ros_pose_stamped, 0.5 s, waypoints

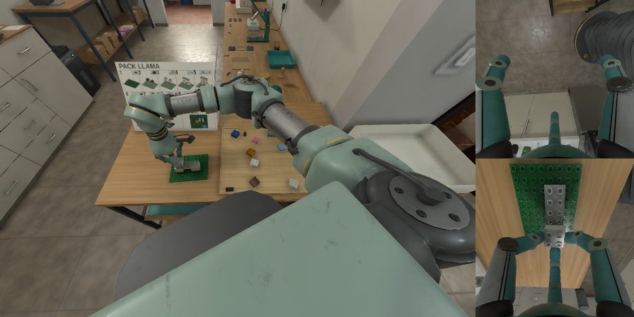R 493 36 927, 0 0 -100, -63 78 0, 24, tips 0 -25 147, 20 12 146, -10 6 141. L 291 450 1166, 0 0 -100, 0 -100 0, 142, tips 0 82 147, 71 -41 147, -71 -41 147. Base. Head -27 56. Camera 89 -28 1439, 50 -25 -83, -45 -89 0
right_pose: {position: {x: 0.4935, y: 0.0363, z: 0.9275}, orientation: {x: -0.333, y: 0.943, z: -0.001, w: 0.000}}
right_gripper: {position: 0.0239}
right_thumb: {thumb_x: 0.0000, thumb_y: -0.0251, thumb_z: 0.1466}
right_index: {index_x: 0.0201, index_y: 0.0118, index_z: 0.1462}
right_middle: {middle_x: -0.0097, middle_y: 0.0063, middle_z: 0.1414}
left_pose: {position: {x: 0.2909, y: 0.4504, z: 1.1658}, orientation: {x: 1.000, y: 0.000, z: -0.001, w: 0.001}}
left_gripper: {position: 0.1421}
left_thumb: {thumb_x: 0.0000, thumb_y: 0.0820, thumb_z: 0.1466}
left_index: {index_x: 0.0711, index_y: -0.0410, index_z: 0.1465}
left_middle: {middle_x: -0.0711, middle_y: -0.0410, middle_z: 0.1465}
base: {forward: 0.0000, left: 0.0000, turn_left: 0.000}
head: {pan: -0.468, tilt: 0.978}

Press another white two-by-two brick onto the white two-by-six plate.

right_pose: {position: {x: 0.4955, y: 0.0448, z: 0.9237}, orientation: {x: -0.332, y: 0.943, z: 0.000, w: 0.003}}
right_gripper: {position: 0.0076}
right_thumb: {thumb_x: 0.0000, thumb_y: -0.0101, thumb_z: 0.1405}
right_index: {index_x: 0.0059, index_y: -0.0046, index_z: 0.1371}
right_middle: {middle_x: -0.0062, middle_y: 0.0030, middle_z: 0.1393}
left_pose: {position: {x: 0.2908, y: 0.4490, z: 1.1664}, orientation: {x: 1.000, y: 0.000, z: -0.001, w: 0.001}}
base: {forward: 0.0001, left: 0.0002, turn_left: 0.000}
